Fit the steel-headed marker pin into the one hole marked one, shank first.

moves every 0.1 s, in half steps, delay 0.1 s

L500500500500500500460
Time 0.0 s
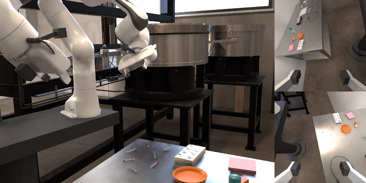C511 R449524421545576547574498433080e334430446 L499536549488562423420540545080e408433579

L498502494502508498460
L497506484506518498460
L497510474512530497500
L498514466516542493500
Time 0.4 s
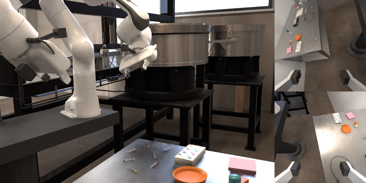C511 R449524421545576547574498433080e334430446 L498537547481565426425539553074e410432580

L496518460518550491460
L494520456517552489476
L494518454515552485500
L496520456515554483500
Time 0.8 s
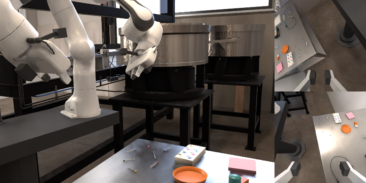C511 R449524421545576547574498433080e334430446 L497541537461577450460535585018e423430580

L496522454513554483500
L496522454511552481500
L496522454509552478500
L498522452505552478500
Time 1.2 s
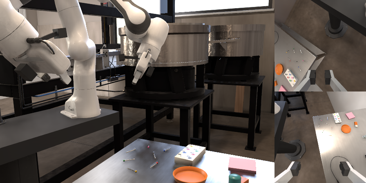C511 R449524421545576547574498433080e334430446 L496545528456586472498530595018e429429579

L498524452503552480500
L498524454501554478500
L498526452499554478500
L498528452495552478500
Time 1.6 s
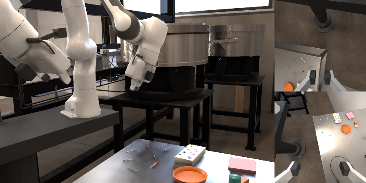C511 R449524421545576547574498433080e334430446 L496550517463593491542525587018e437429576

L498528452493552478500
L498526454491552480500
L498528454489552481500
L500530454487552481500
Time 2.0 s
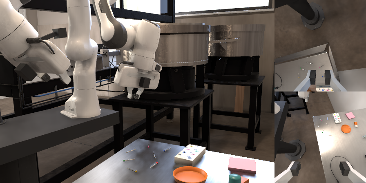C511 R449524421545576547574498433080e334430446 L496556506476597499577520561018e445430574

L498530454483552483500
L498530454481552485500
L498532456481552487500e555518491
L500534456481554489500
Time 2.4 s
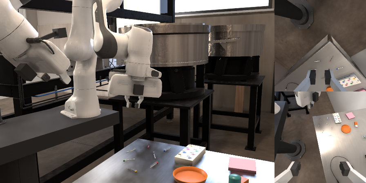C511 R449524421545576547574498433080e334430446 L495564494487599494598514517018e457434570

L500534460478552491500
L498534460478552495500
L498534462478552497500
L500536464478552499500
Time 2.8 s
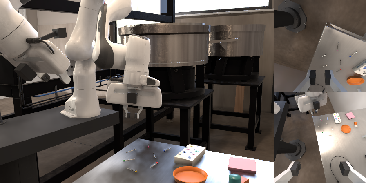C511 R449524421545576547574498433080e334430446 L495570486488598484597509479018e468438568

L498538466476552503500
L500540468478552505500
L499538472480550507500
L497536476482546509500
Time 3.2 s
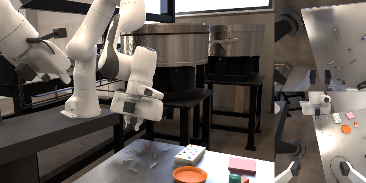C511 R449524421545576547574498433080e334430446 L494578478477594476580504440018e484449568

L501534482484538509500
L501528488488528507500
L500520494494518506500
L498512496496510504500
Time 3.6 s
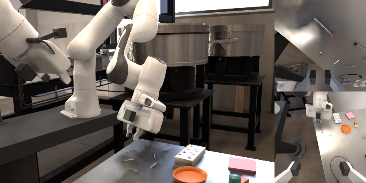C511 R449524421545576547574498433080e334430446 L494585474465590474560500420018e498462571

L500506498498504502500
hold
R500500500
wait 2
L500504500
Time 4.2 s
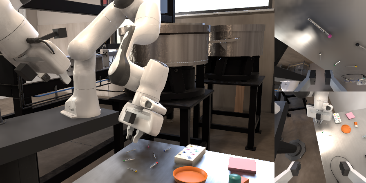C511 R449524421545576547574498433080e334430446 L494586474463589474558500418018e500465572

L500508500
L500510500
L500510500
L500510500
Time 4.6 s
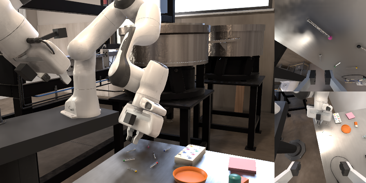C511 R449524421545576547574498433080e334430446 L494588474463589474558500418018e500466571

L500510500
L500510500
L500510500
L500510500
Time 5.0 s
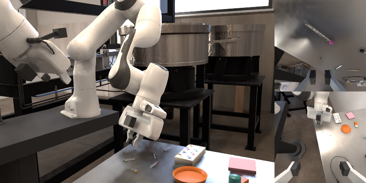C511 R449524421545576547574498433080e334430446 L494590474463589474558500418018e501467570

L500510500
L500510500
L500510500
L500508500
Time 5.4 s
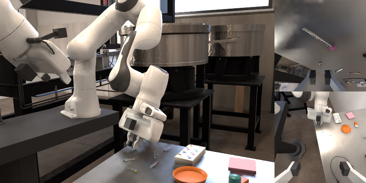C511 R449524421545576547574498433080e334430446 L494592474463589474558500418018e502468569

L500508500
L500508500
L500506500
L500504500
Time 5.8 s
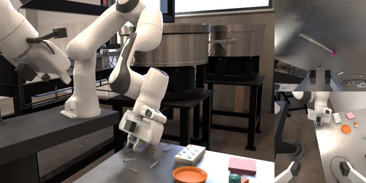C511 R449524421545576547574498433080e334430446 L494594474463589474558500418018e502470568

L500504500
L500504500
L500504500
L500506500
L500500500
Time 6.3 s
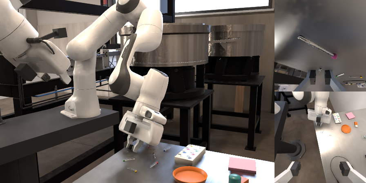C511 R449524421545576547574498433080e334430446 L494595474463589474558500418018e502470568

hold
hold
hold
hold
hold
L500500500500500500482
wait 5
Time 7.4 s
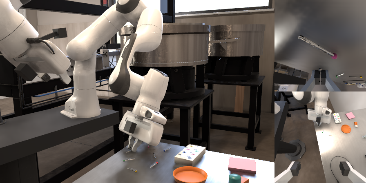C511 R449524421545576547574498433080e334430446 L494595474463589474558500418002e502470568

hold
hold
L504490500504504492500
L510478501511508483500
L518466497517514473500
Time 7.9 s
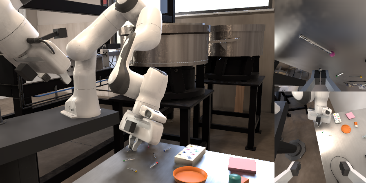C511 R450524421545576547574498433080e334430446 L495593474466591477556500417002e501469567

L528464497522516465500
L538462496522518461500
L546462494522520459500
L554466493522520457500
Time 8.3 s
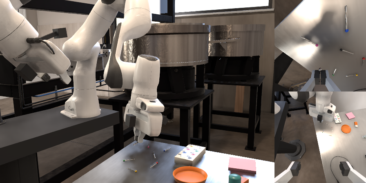C511 R450524421545576547574498433080e334430446 L503585473493600496543500410002e485455557

L559472491520518455500
L565476491516518453500
L569480489514520453500
L569486489514520453500
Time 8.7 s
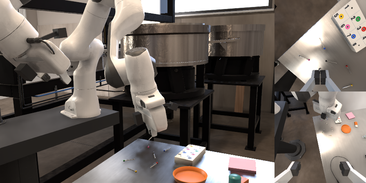C511 R449524421545576547574498433080e334430446 L515580471522597507532500405002e478452551

L569492487512520453500
L569496487510520452500
L569502489508518452500
L565506489506518452500
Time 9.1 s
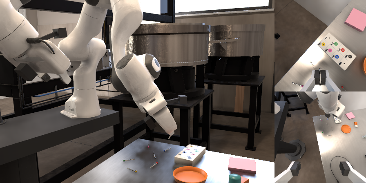C511 R449524421545576547574498433080e334430446 L530578469555583509517500401002e474455544

L561510491506520452500
L553512491504520456500
L543514490502516460500
L530512494502512470500
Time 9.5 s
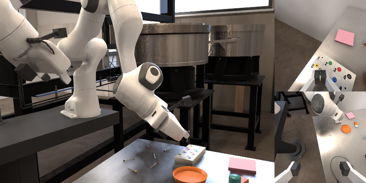C511 R449524421545576547574498433080e334430446 L543580466580560502503500400002e472461536

L518510497501508480500
L510506501501504488500
L502504500500502496500
hold
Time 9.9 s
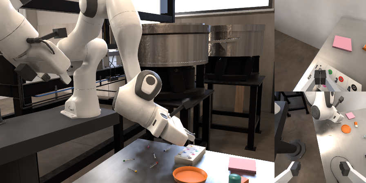C511 R449524421545576547574498433080e334430446 L546582466587549498498500400002e472465532

hold
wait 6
L504500500
L508500500
L510502501
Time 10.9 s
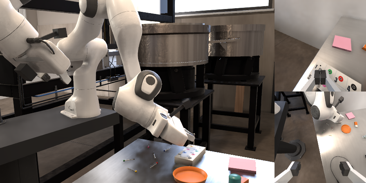C511 R449524421545576547574498433080e334430446 L547582466587549498498500400002e472465532

L510502499
L510502499
L510502501
L510502501
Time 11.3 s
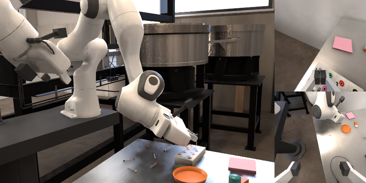C511 R449524421545576547574498433080e334430446 L549582465587549498498500400002e473466532

L510502499
L510502499
L506504500
L504504500
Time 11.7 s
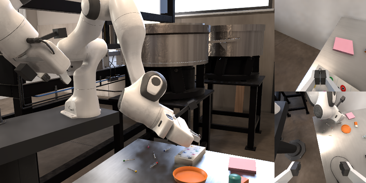C511 R449524421545576547574498433080e334430446 L551583465587549498498500400002e474467532

L502506500
L500506500
L498506500
L500504500e506502502
